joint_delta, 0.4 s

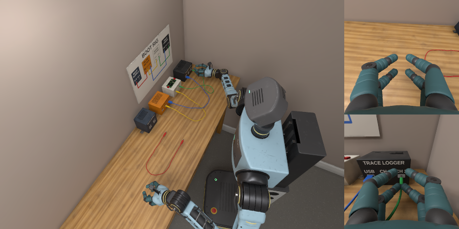R joints 6 31 72 54 90 -57 -2, 385 -757 877, 95 -31 -10, -31 -95 0, 14, tips 19 -15 131, 19 15 131, -19 6 131, -19 -8 131. L joints -3 35 -2 134 30 -71 103, 501 230 954, 76 -21 -61, -26 -97 0, 15, tips 19 16 131, 19 -15 131, -19 -16 131, -19 16 131. Torso joints 686. Base. Camera 260 455 1945, 18 -57 -80, -98 -19 -8

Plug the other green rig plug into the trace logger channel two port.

R529522485455498510481499t500500500i500499500m500493497r500509496 L502499498498499500500500i500500500m500500500r500500500 B500500500
